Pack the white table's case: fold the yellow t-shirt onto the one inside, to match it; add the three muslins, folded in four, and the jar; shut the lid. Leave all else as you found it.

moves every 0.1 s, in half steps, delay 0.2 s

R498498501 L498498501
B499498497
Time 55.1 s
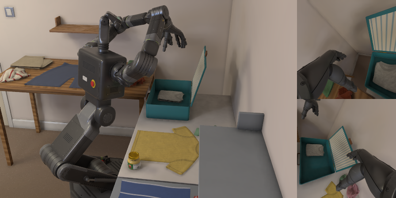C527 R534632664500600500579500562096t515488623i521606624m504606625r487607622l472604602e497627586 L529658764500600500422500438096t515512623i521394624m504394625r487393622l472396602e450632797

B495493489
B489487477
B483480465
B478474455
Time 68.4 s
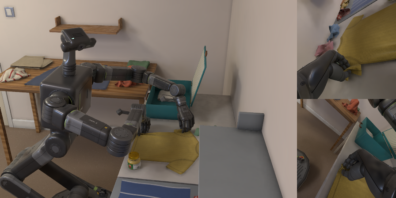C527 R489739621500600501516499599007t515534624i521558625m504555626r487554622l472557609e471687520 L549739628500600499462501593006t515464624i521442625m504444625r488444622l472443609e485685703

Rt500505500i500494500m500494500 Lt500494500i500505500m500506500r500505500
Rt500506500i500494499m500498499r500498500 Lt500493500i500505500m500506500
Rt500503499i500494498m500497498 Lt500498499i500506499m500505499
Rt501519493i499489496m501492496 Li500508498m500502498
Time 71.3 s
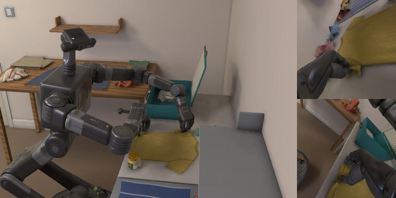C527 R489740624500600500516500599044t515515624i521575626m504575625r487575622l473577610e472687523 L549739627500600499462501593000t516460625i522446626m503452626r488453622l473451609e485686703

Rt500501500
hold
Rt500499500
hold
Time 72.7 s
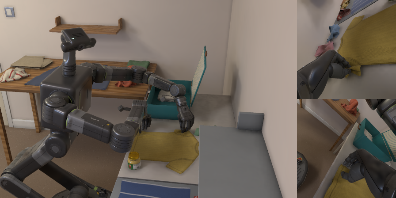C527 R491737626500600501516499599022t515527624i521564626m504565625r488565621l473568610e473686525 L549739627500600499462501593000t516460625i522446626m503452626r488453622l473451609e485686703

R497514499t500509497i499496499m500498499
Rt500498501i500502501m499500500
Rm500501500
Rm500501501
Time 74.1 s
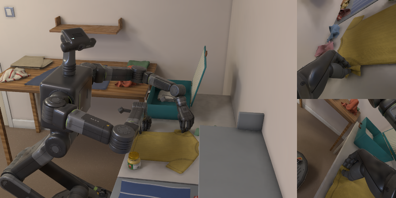C527 R491740626500600501516500599010t515534624i521559626m504558626r487559622l472560609e473687525 L549739627500600499462501593000t516460625i522446626m503452626r488453622l473451609e485686703

R498502494t500505500i500494500m500494500r500495500l500494500
Rt500506500i500493499m500494500r500495500l500495500
Rt500508499m500495499r500495500l501496500
Rt500506499i499496499m500497499r500496500
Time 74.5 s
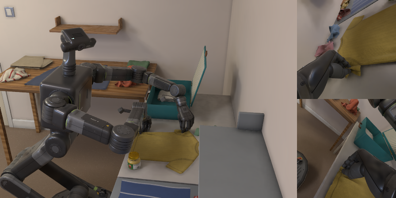C527 R491739625500600501516499599000t515537625i521553626m504551626r487553622l472553609e473687525 L549739627500600499462501593000t516460625i522446626m503452626r488453622l473451609e485686703

Rt502522492i498488496m501492496
Rt504536482i497480491m502488493
Rt506544475i497474488m502486492
hold
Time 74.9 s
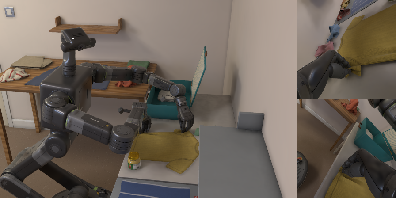C527 R491739625500600501516499599000t515538626i521552626m503550627r487548622l473549609e473687525 L549739627500600499462501593000t516460625i522446626m503452626r488453622l473451609e485686703

hold
hold
R497496497 L499494496502502499500
R498488494 L497484493502504499500
R498482494 L496474489500506500500
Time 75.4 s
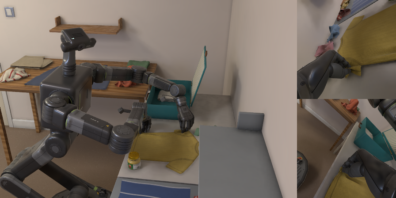C527 R491739625500600501516499599000t515540625i522552626m503548626r487547622l473549609e473687525 L549739627500600499462501593000t516460625i522446626m503452626r488453622l473451609e485686703

R497480493 L495468487500506500500
R495480493 L495468487500506500500
R496480495 L497470488
R497486497 L497480493500502500500
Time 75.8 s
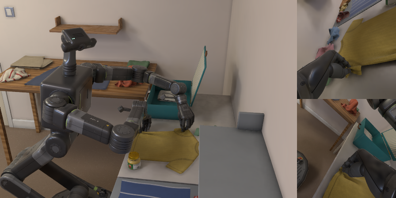C527 R491737624500600501516499599000t515541625i522552626m503548626r487547622l473549609e473686524 L549735625500600500466500594000t516460625i522446626m503452626r488453622l473451609e486684702

hold
L497498499
hold
hold
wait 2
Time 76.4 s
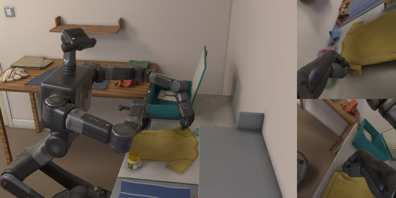C527 R490735624500600501516499599000t515541625i522552626m503548626r487547622l473549609e473685523 L549732624500600500467500594000t516460625i522446626m503452626r488453622l473451609e487683701

L499498496
L498498494
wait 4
R497484497504500499500 L495480493500508500500
R497472497510500498500 L495462487500514500500e510482487
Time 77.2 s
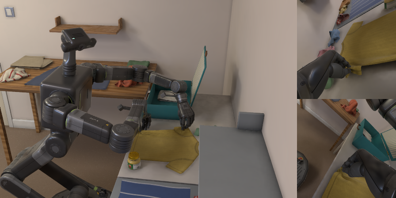C527 R490735624500600501516499599000t515541625i522552626m503548626r487547622l473549609e473685523 L549732624500600500467500594000t516460625i522446626m503452626r488453622l473451609e487683701

R498466494514500497500 L494454479500518500500e512478482
R497472493514500498500 L492460475502516499500
R494478491514500498500 L492466471504518500500
R496482489518500497500 L494472470508520499500
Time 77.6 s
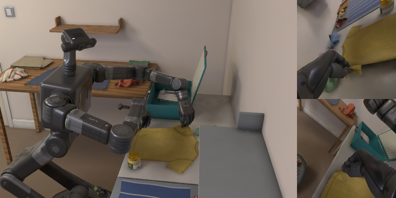C527 R490731623501600506516494599000t515541625i522552626m503548626r487547622l473549609e472684520 L548727622500600500474500597000t516459625i522446626m503452626r488453622l473451609e488680699

R493486483520500496500 L492478464511522500500
R494488474523500497500e469516454 L490480459514522498500
R492492469523500497500 L489484452515524500500
R494496468522500495500 L489488452514522498500
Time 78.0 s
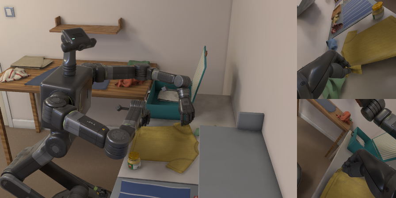C527 R490727622503598517515483597000t515541625i522552626m503548626r487547622l473549609e468687514 L547722616501600504487496599000t516459625i522446626m503452626r488453622l473451609e492677692

R494498479514500498500 L491494467511514500500
R496498491506500500500 L495496487506506498500
L498498501
hold
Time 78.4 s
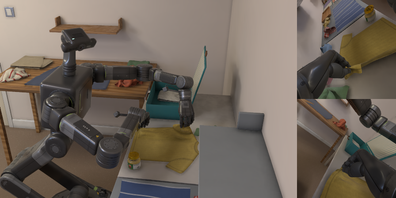C527 R489726617505595531515469594000t515541625i522552626m503548626r487547622l473549609e461690506 L546719608502599513501487599000t516459625i522446626m503452626r488453622l473451609e495674682

hold
hold
R496502489502500499500 L495502483503506501500
R495506478506500498500 L493508466507514501500
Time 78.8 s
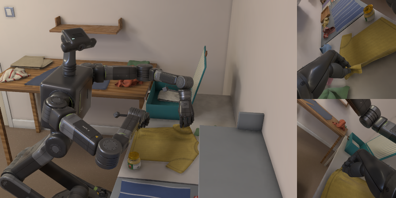C527 R489726617504595531515469594000t515541625i522552626m503548626r487547622l473549609e461691505 L546720608503599514501486599000t516459625i522446626m503452626r488453622l473451609e495674681

R494508470507500497500 L491512456510518503500
R495510472507500497500 L492514458512518502500
R493512477506500500500 L493516462512516502500
R494514479506500500500 L492520464512516502500
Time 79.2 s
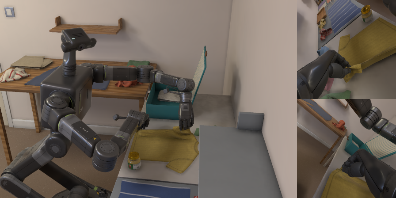C527 R488727614506594534515466593000t515541625i522552626m503548626r487547622l473549609e457692502 L545721603503598517508483598000t516459625i522446626m503452626r488453622l473451609e496674674

R494514481 L494522468509516501500
R495514483504500499500 L492524471507514501500
R494516485 L494528474507514501500
R495518487504500499500 L492532475508514503500
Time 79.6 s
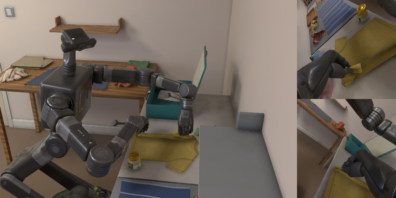C527 R488730609506593537514462591000t515541625i522552626m503548626r487547622l473549609e452695498 L544725596503597524519476595000t516459625i522446626m503452626r488453622l473451609e497675662

R496520489 L493534477507514501500
R496520489503500501500 L494532479505512502500
R497512493 L496520489504508500500
R497504499502500499500 L497508497
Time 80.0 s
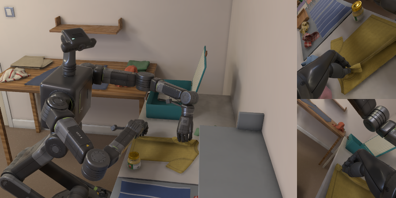C527 R487734606507592539514460591000t515541625i522552626m503548626r487547622l473549609e449697496 L543732591504596529529471591000t516459625i522446626m503452626r488453622l473451609e496677652

hold
hold
L499498503
hold
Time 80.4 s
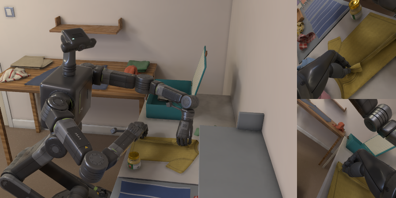C527 R487736605507591541514459590000t515541625i522552626m503548626r487547622l473549609e447698495 L543735589505595530532470590000t516459625i522446626m503452626r488453622l473451609e495678648

hold
hold
R498498505 L498498505
hold
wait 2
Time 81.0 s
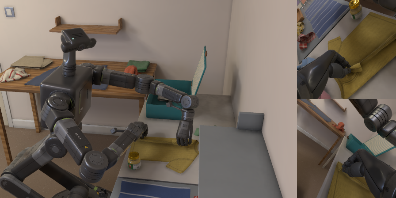C527 R487736605507591541514459590000t515541625i522552626m503548626r487547622l473549609e447698495 L543735589505595530532470590000t516459625i522446626m503452626r488453622l473451609e495678648

R498490505 L499486507
R499484509 L498476512e504484509
R499482513 L498474516e504482516
R500486515 L497482519
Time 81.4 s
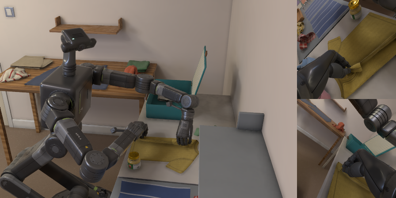C527 R487735606507591541514459590000t515541625i522552626m503548626r487547622l473549609e448698495 L543733590505595530532470590000t516459625i522446626m503452626r488453622l473451609e495678648

R499492518503500501500 L498490522
R499498520504500500500 L498498527
R498504516506500500500 L497504520501500502500
R499508509507500497500 L498510512503500501500
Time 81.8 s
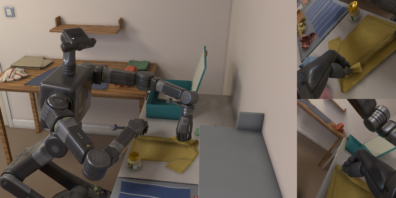C527 R487733609506591541514458590000t515541625i522552626m503548626r487547622l473549609e449697497 L543731594505595530532470590000t516459625i522446626m503452626r488453622l473451609e496675653

R498514501507500497500 L498516501504500500500
R499520496506500498500e490512497 L497522499506500498500
L497516499
R498506501 L497506503502500499500
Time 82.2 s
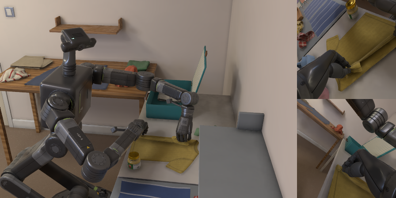C527 R487735610507589546513454588000t515541625i522552626m503548626r487547622l473549609e449700498 L543733596504595532532468589000t516459625i522446626m503452626r488453622l473451609e496676654

hold
hold
L498498501
hold
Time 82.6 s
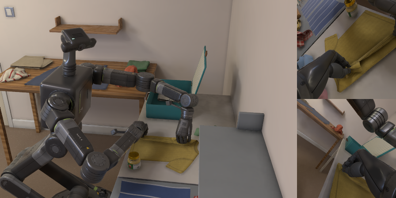C527 R487737610508588546513453587000t515541625i522552626m503548626r487547622l473549609e448701497 L543735596505594533532467589000t516459625i522446626m503452626r488453622l473451609e496677653

hold
hold
R498488505496500501500 L500480511493494499500
R499478509493500503500 L501462519488488498500
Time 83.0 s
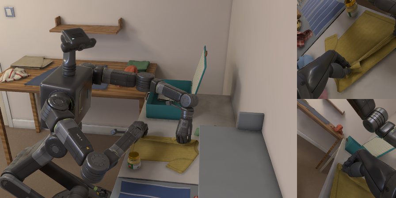C527 R487737610508588546513453587000t515541625i522552626m503548626r487547622l473549609e448701497 L543735596505594533532467589000t516459625i522446626m503452626r488453622l473451609e496677653

R499472513490500502500 L503454529484486498500
R500474515487500501500 L501458530484486498500
R500476517487500501500 L502464532485486500500
R503480518490500502500 L502468532487484499500e497492557
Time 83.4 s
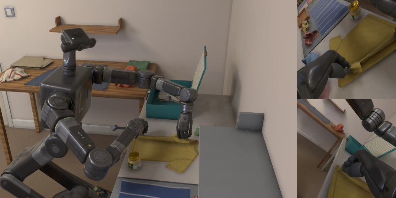C527 R487733611507591542514457589000t515541625i522552626m503548626r487547622l473549609e451698498 L543729599504596526525473593000t516459625i522446626m503452626r488453622l473451609e497676661

R501484519492500501500 L503474535488484498500e496492555
R503484523 L505474539488484498500
R502486527496500500500 L505480543489486500500
R503488529496500500500 L503484544491486499500
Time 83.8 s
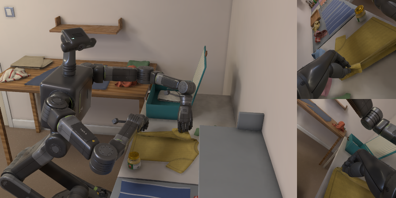C527 R488730614506593536514464592000t515542625i522552626m503548626r487547622l473549609e456694502 L544724605503598518515482597000t516459625i522446626m503452626r488453622l473451609e496675673

R499492520 L501490530496490500500
hold
hold
hold
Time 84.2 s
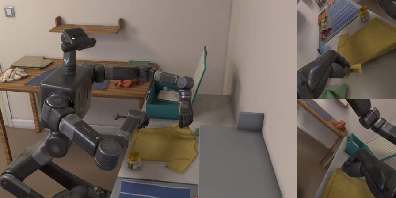C527 R488728619506594533514466593000t515542625i522552626m503548626r487547622l473549609e460693506 L545721612502599513507487599000t516459625i522446626m503452626r488453622l473451609e495675683

hold
R498498501
hold
R499500498 L497498497
R497502486504500500500 L495502483506506500500
R495506476508500499500 L492508464511510500500
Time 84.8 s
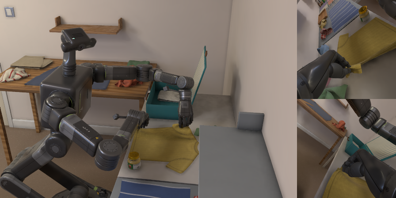C527 R488728619506594534514466593000t515542625i522552626m503548626r487547622l473549609e460693506 L545721612501599514507486599000t516459625i522446626m503452626r488453622l473451609e495675683

R494508468512500497500 L491512452515514500500
R492512471513500499500 L492516454517514500500
R494512474513500499500 L492520460517514500500
R494514479510500498500 L490524465517514500500
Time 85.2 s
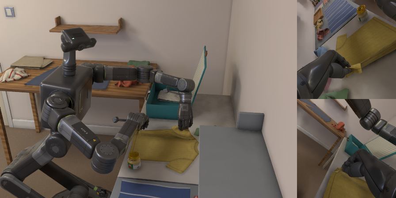C527 R488729615506592538514461591000t515542625i522552626m503548626r487547622l473549609e456695502 L544723606502598519512480597000t516459625i522446626m503452626r488453622l473451609e496675676

R495516483510500498500e474514483 L491528467516516502500
R496520484508500499500 L492530469516516502500
R496522484508500499500 L493536473518516501500
R495522487508500499500 L495538478516514502500
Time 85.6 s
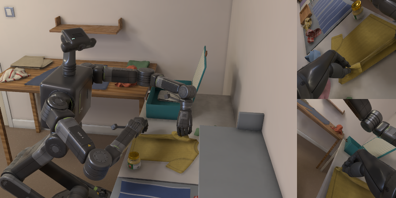C527 R487732611507589545514454588000t515542625i522552626m503548626r487547622l473549609e450698498 L543728599504595530522469593000t516459625i522446626m503452626r488453622l473451609e497674662

R495514493 L497526486512510502500
hold
hold
hold
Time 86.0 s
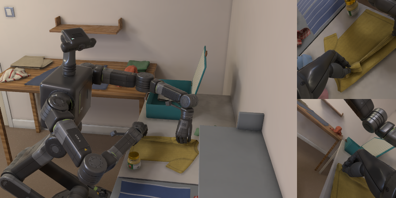C527 R486736608508586550514450585000t515542625i522552626m503548626r487547622l473549609e445702496 L542735595505592540531461586000t516459625i522446626m503452626r488453622l473451609e495676649

hold
hold
R498500494 L496500491
R496500489 L494502481
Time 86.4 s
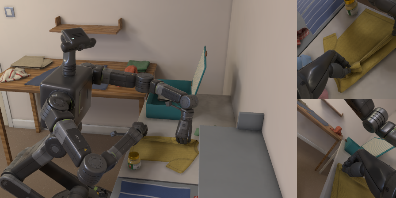C527 R486736608508587550513450585000t515542625i522552626m503548626r487547622l473549609e445702496 L542735595506591540531460586000t516459625i522446626m503452626r488453622l473451609e495676648

R496500484 L494504474
R496500484 L495504476
L497502486
hold
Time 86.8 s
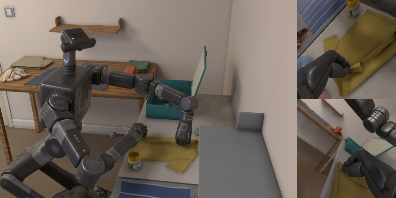C527 R486737606508587550513450585000t515542625i522552626m503548626r487547622l473549609e444702495 L542735591506591540531460586000t516459625i522446626m503452626r488453622l473451609e495676645

hold
hold
hold
R497498499t505537479i497477489m502491494r500501500l499501500 L498498501t504463479i497523489m502509494r500498500l499499500
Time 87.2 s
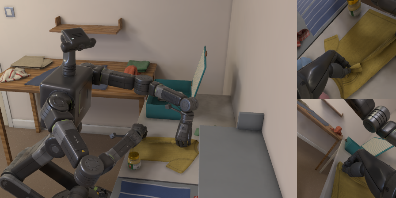C527 R486737605508587550513450585000t515542625i522552626m503548626r487547622l473549609e443702494 L542736589506591540531460586000t516459625i522446626m503452626r488453622l473451609e494677642

Rt502518491i499492496m501501497r500508500l498508501 L497498499t502481491i498510495m501499498r500492500l499495500
R497498497t500495498i499507499m499515501r500515500l499514501 L497498497t500504498i499494498m500487500r499481502l499486501
R496498495t499486500i499507498m498515500r500518501l500516500 L496498495t499513500i499487500m500486500r500488500l499485500
R497498493t499483501i499512499m499514500r500511500l501509499 L496496495t499516500i500489499m502485500r501492499l500491500
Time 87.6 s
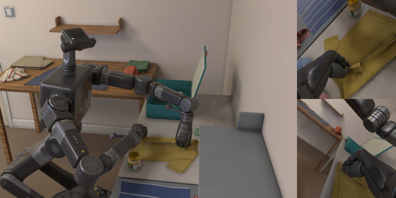C527 R486737604508587550513450585000t516543624i522555627m505551625r487552622l471554610e442702494 L542736589506591540531460586000t516458624i521444626m503450625r487448622l472447609e494677642

R497498493i500510500m500506499l501505499 L495496493t499511501i500494500m502492500r500496499l501494499
R497498493497500499500t500496500i500505500m500501499 L496496491497500499500t500503500m501497500
R497498493494500500500t500501500m500499500 L497498486494498500500i500501500r500498500
R497498488489500500500t500501500i500499500l500501500 L494498479490498502500l500499500
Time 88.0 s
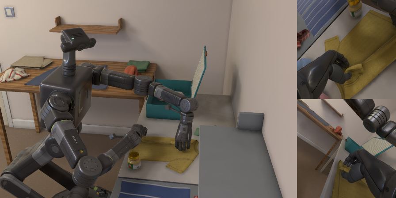C527 R485737603508587550513450585024t515527624i521566625m504566625r487566622l472567609e441702493 L541736587506591540531460586024t515473624i521433625m504434625r487435622l472434609e493677640

R498498484488500503500 L492498469487498501500
R497496482486500502500 L489498463487498501500
R495496483486500502500 L489498461487498501500
R495496487486500502500e510472494 L489498468487498501500
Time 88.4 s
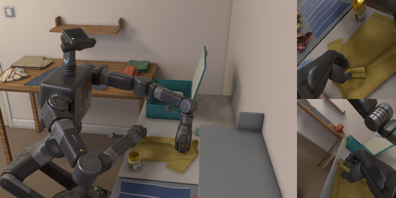C527 R485737600507590544514456589022t515528624i521566625m504565625r487566622l472568609e441700491 L541736582505594534530466589023t515472624i521434625m504434625r488434622l472433609e493677639

R496498491486500503500 L490496474487496501500e500500504
R497490499480500504500 L491490489483492500500
R498480505472500505500 L492482501478490500500
R499464509467500505500 L487468510473488502500
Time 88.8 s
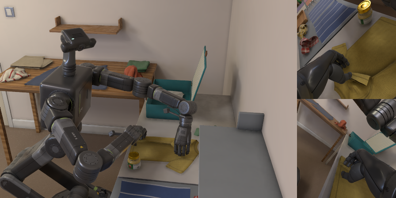C527 R485737596505594535515465592022t515528624i521565625m504565625r487566622l472568609e443695490 L539736575504596526529474592023t515472624i521434625m504434625r488434622l472433609e492678637

R499450509465500505500 L483454511473486502500
R500436506463500504500 L478438511473486502500
R498432505465500503500 L476436510475486503500
R497452503477500503500 L481454507482490503500
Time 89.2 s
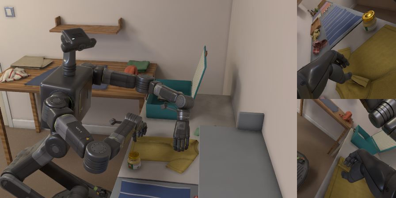C527 R485730597502599514515486598022t515528624i521565625m504565625r487566622l472568609e451686494 L536729576501600510521490597023t515472624i521434625m504434625r488434622l472433609e496679652

R497478503490500502500
hold
hold
hold
